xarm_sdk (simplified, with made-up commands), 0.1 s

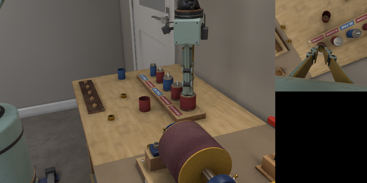R -116 -725 907, 0 0 -100, 84 -54 0, 24. Base. Camera -930 -314 1300, 88 -24 -41, -29 -95 -6
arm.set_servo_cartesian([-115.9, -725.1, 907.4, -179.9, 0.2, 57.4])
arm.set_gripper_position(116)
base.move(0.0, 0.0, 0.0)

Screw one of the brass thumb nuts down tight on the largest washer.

arm.set_servo_cartesian([-115.8, -725.2, 907.5, -180.0, 0.1, 55.7])
arm.set_gripper_position(53)
base.move(-0.1, 0.0, 0.0)
